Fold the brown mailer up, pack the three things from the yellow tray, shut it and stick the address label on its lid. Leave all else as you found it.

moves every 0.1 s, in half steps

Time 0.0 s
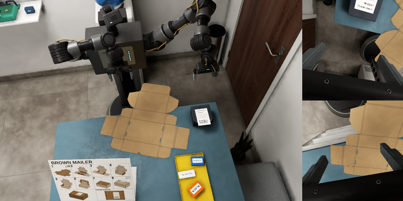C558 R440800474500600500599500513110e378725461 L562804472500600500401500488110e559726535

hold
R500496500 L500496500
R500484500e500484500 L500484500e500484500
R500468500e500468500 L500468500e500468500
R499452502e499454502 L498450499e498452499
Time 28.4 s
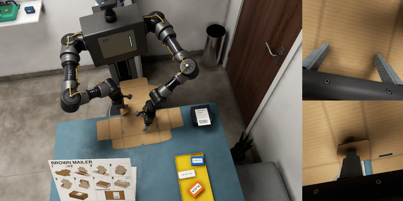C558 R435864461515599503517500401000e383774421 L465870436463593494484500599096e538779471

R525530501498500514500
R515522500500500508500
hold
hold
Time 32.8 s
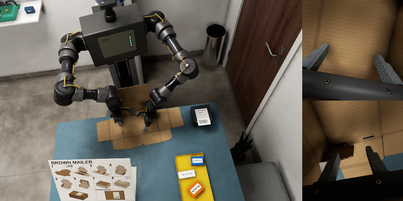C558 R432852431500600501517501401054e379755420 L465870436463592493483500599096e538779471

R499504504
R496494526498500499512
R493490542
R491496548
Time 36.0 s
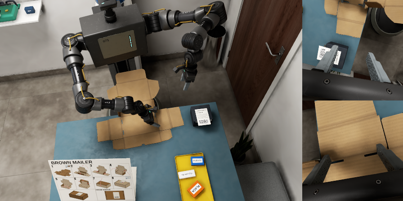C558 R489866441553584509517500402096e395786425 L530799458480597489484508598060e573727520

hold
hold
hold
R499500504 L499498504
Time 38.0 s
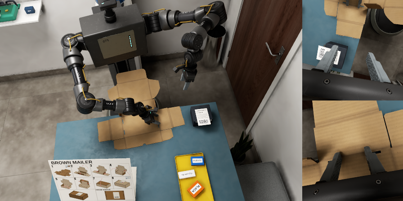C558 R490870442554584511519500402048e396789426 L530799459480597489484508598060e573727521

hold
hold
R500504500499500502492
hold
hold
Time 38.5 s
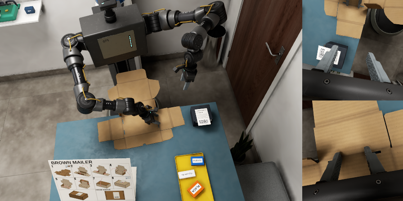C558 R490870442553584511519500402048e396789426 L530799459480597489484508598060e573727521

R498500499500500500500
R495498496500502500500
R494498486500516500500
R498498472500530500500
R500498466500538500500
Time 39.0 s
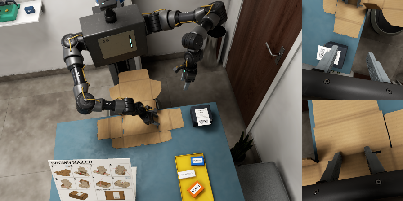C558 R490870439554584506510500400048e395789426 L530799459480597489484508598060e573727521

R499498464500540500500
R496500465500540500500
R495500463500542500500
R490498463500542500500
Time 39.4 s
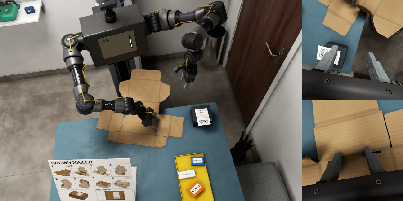C558 R489870432554584491482500402048e394791426 L530799459480597489484508598060e573727521

R488498465500540500500e502500501
R485498466500540500500
R483500467500540500500
R480500471500542500500
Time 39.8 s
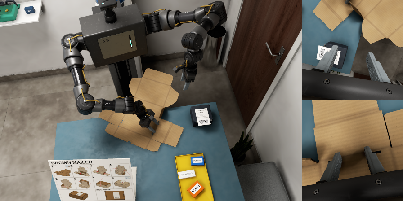C558 R487870425549584476456500410048e394792427 L530799459480597489484508598060e573727521

R479500473500540500500
R477500474500540500500
R475498473500540500500
R472498476500540500500
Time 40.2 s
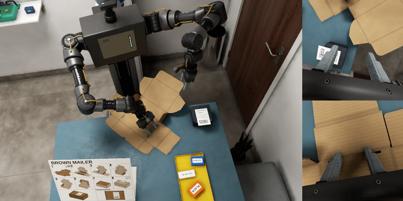C558 R482870420541584464433501426048e395794428 L530799459480597489484508598060e573727521

R471500478499540502500
R469500480499542502500
R467500484500542500500
R465498485500540500500
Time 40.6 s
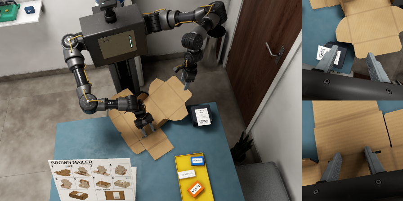C558 R476870416529584454415500447048e398796429 L530799459480597489484508598060e573727521

R462500486500540500500
R463500491500540500500e527496508
R462502494500542500500e533486508
R462498494499542502500e538474506
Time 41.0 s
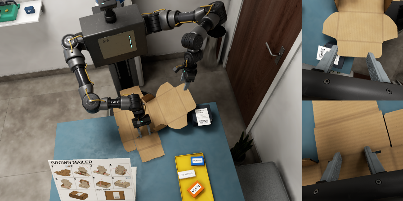C558 R469870414516584448404501472048e402796431 L530799459480597489484508598060e573727521

R459500496499542502500e539464504
R459498498500540500500e543448503
R457500497500542500500e545438504
R456498499502542501500e542438505
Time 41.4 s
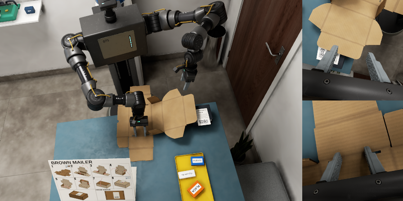C558 R461870413501584445400501500048e410787432 L530799459480597489484508598060e573727521

R458498501502540501500e539446508
R459498504502540501500e538456512
R458500506501540503500e534464513
R460498506500542500500e529474513
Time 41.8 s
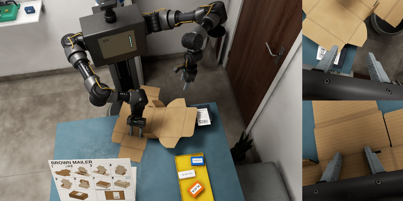C558 R454870413487584447403500524048e417778434 L530799459480597489484508598060e573727521

R460498506500540500500e520478508 L493504502
R463498505500542500500e522478511 L468526509498496499500
R464500508500540500500e520482510 L439550514498490499500
R467498506500540500500e516484509 L421564519498488499500
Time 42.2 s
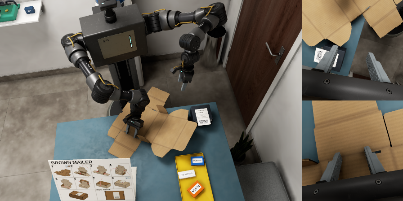C558 R446869415471584454415500553048e421774436 L525803460481597488481509598060e573728519

R468500509500540500500e512492508 L418568522498488499500
R470500509500542500500e510492507 L416568522498488499500
R474500511500540500500e510494507 L416568522498488499500
R476500511500540500500e511498505 L418568522497488501500
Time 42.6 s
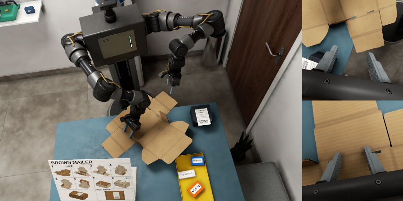C558 R440870416459584463433500574048e423773437 L509817464483597485473510596060e569733507

R477498512500540500500e509498505 L418568522497488501500
R479500512500542500500e509502505 L418568522497488501500
R484498512500538500500e503498505 L418566522498488499500
R489502507500526500500e506498506 L418568522500490500500
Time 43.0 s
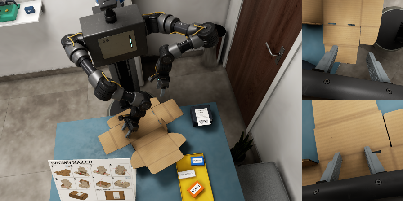C558 R436870419451584476456500590048e425773438 L493830468484597482465511593060e559738491

Re505492506 L421564519500490500500
L447544515
hold
R501500503
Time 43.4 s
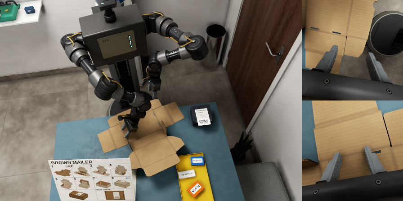C558 R435870419450584478460500592048e426772439 L482839471485597482461511591060e547744478

hold
hold
L498500499
R498500499
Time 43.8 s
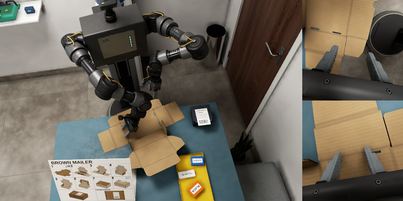C558 R436870419450584478460500592048e426772439 L482839471485597482461511591060e547744478

R497500497 L497500497
hold
L499500497
hold
hold
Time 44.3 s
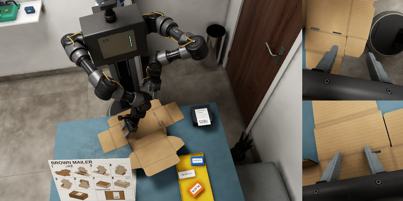C558 R435870419450584478460500592048e426772439 L482839471485597482461511591060e547744478

R500500500500500500512 L471536497489498495500
R500498500500500500518 L443570495481496488500
R498486499e502478501 L422594494476496484500
R498474499501500496540e501460496 L418592493474496483500
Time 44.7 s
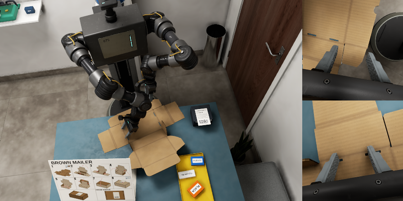C558 R436869419450584478460500592066e426771439 L474850470492596472460522589060e527753466

R509476505507500485530e479456481 L421592496473496485500
R526490512513500473500e454464467 L428588496473498485500
R531502514517500466500e439474460 L459578485480498490500
R533504515518498462500 L487564473487500494500
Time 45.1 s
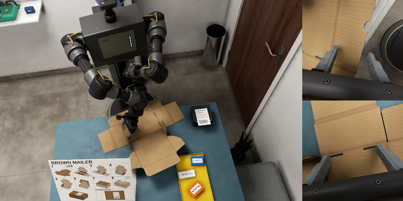C558 R439866420463591484460500591096e419764434 L460867469501591458462539584060e491769459

R534504513518498462500 L510538476
R538504514516498461500
R537502516516500461500 L503502499
R533500516518500462500
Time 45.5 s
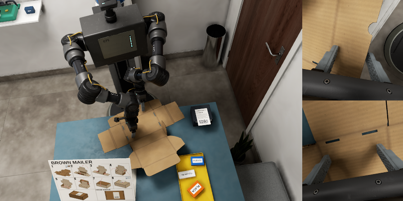C558 R446867423487599494458500591096e405762426 L462872465501590455462542583060e493774459

R531500516518500462500
R533500515518498462500
R534500513516498461500
R535498515516498461500
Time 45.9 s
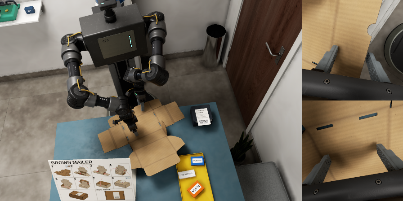C558 R452867426512599506458500591096e391766422 L462872465501590455462542583060e493774459

R533498516518500464500
R529500513516500467500e445530493
R518512508511500478500e470526497
R507524504
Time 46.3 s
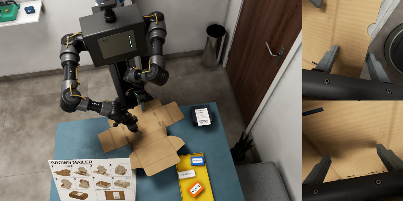C558 R458867428533593516458500591096e381772420 L461872465502589455462542583060e493774459

R502532501
R502530501 L502498501
R500526500 L502494494
L506486487
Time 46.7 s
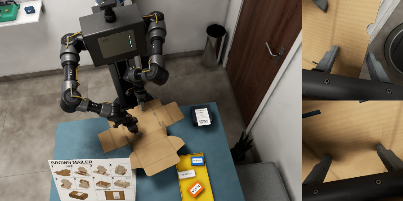C558 R458870428534593516458500591096e381774420 L461871466502589455462542582060e494773459

L508474482
L510462482504500501500e521450498
L512452476505500504500
L517448466511500505500
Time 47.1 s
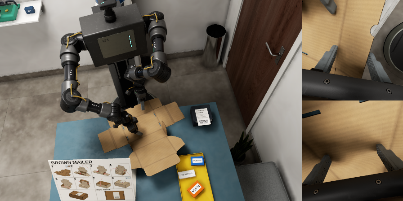C558 R458870428534593516458500591096e381774420 L462865464501591457462540584061e498766459

L522454457518500508500
L524464449526498512500
L522476448529498515500
L521488452531500516485
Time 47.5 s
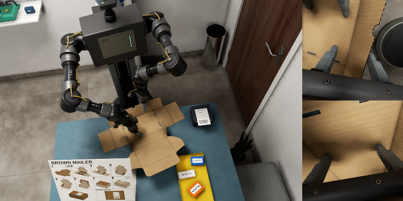C558 R458870428534593516458500591096e381774420 L466857457494596473459523588061e521758463

L515498465529500515500
L509506478527500515469
L503514490520500510500
L500520500515500507500
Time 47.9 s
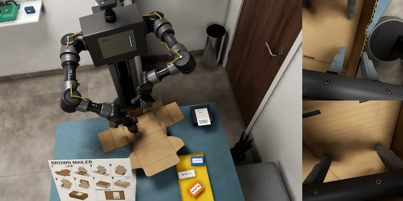C558 R458870428534593516458500591096e381774420 L467857453485598490458503591030e531760467

L499536502
L504550499
L507558498e498542499
L509556497e502536501
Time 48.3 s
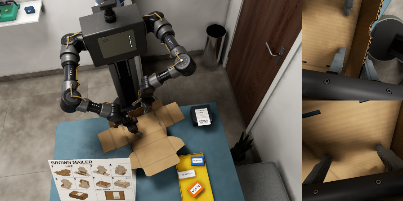C558 R458870428534593516458500591096e381774420 L467864454484598493458500591030e532766467

L506540495
hold
hold
hold
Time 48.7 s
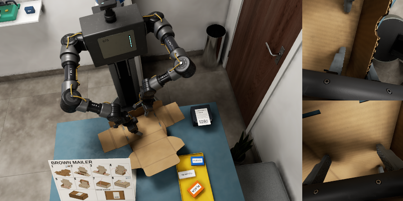C558 R458870428534593516458500591096e381774420 L468869454484598493458500591030e531770467

L508502496502500501470
L511504499502502501500
L511504499
R495520503497498501460
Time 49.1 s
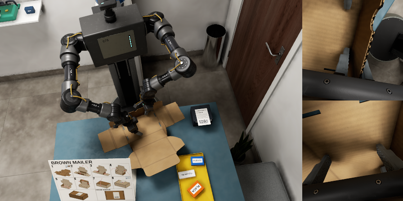C558 R458870428534593516458500591096e381774420 L469869455484599493459500591008e532770467

R473492500495498511460 L503500499
R444462493492500518460 L501500504
R419446483490500520460
R408452479491500516461e449438495 Le502500501
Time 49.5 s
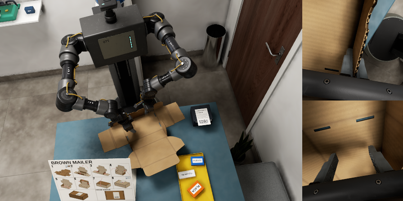C558 R447863426525596512458500591058e377767419 L469869455484598493459500591003e533769467

R398474477494500513500e438456497
R393488468495500509500e425466499
R389496465498500508500e415482503
R391498468498500508500e420482506
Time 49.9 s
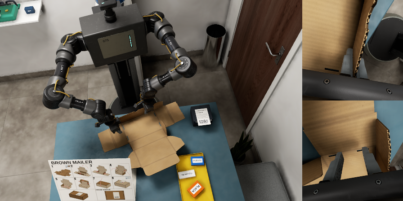C558 R427861420519598509458500591040e363760419 L469869455484598493459500591002e532769467

R397498480498500508500e422486509
R408502498498500506500
R425510531499500504500
R450516553
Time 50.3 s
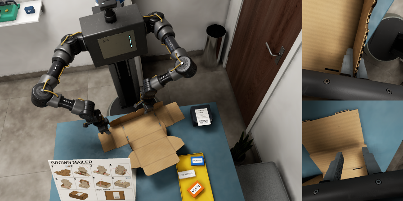C558 R410861422516598507458500591040e349759421 L469869455484598493459500591002e532769467

R507514552
R562510530
R577506495e576506486
R560506469499500502486e560498489
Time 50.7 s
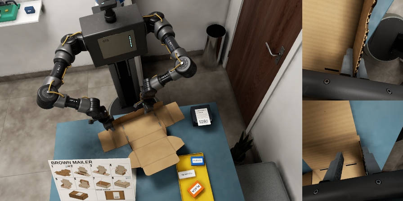C558 R417863427516598507458500591040e355761420 L469869455484598493459500591002e532769467

R543504455500500500500
R544504461
R554502475
R566500489
